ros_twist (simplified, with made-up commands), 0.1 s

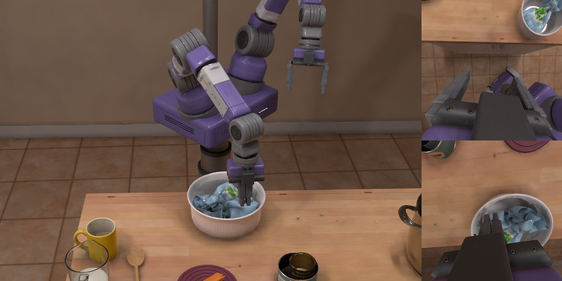R 500 -422 113, 4 -4 -100, -64 -77 0, 6. L 403 -25 271, 21 -31 -93, -82 -58 0, 94. Camera 1342 -1452 1159, -58 61 -54, 73 69 0

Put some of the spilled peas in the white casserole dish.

right_twist: {linear: {x: -0.016, y: -0.018, z: -0.192}, angular: {x: 0.00, y: 0.00, z: 0.00}}
right_gripper: {position: 0.006}
left_twist: {linear: {x: 0.000, y: 0.000, z: 0.000}, angular: {x: 0.00, y: 0.00, z: 0.00}}
left_gripper: {position: 0.094}
